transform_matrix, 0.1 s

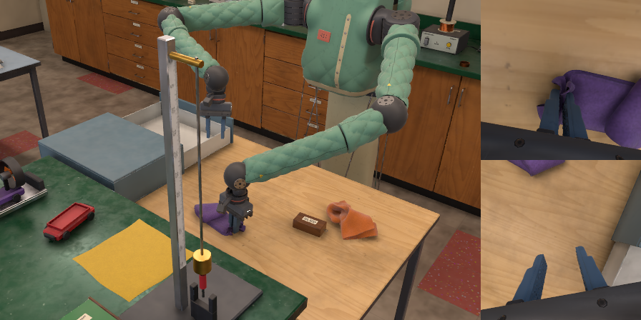R 745 -115 187, 22 17 -96, 57 -82 -1, 41. L 948 152 15, 0 -6 -100, -10 -99 6, 7. Base. Camera 1967 1014 1065, -66 -55 -51, -64 76 2
right matrix: 0.792 0.570 0.218 0.745 0.545 -0.822 0.165 -0.115 0.274 -0.012 -0.962 0.187; gripper: 0.041
left matrix: 0.995 -0.101 -0.002 0.948 -0.101 -0.993 -0.062 0.152 0.004 0.062 -0.998 0.015; gripper: 0.007
base: 0.000 0.000 0.000

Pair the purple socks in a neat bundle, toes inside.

right matrix: 0.793 0.569 0.219 0.745 0.545 -0.822 0.165 -0.114 0.274 -0.011 -0.962 0.187
left matrix: 0.995 -0.101 0.004 0.947 -0.101 -0.995 0.017 0.140 0.002 -0.018 -1.000 0.041
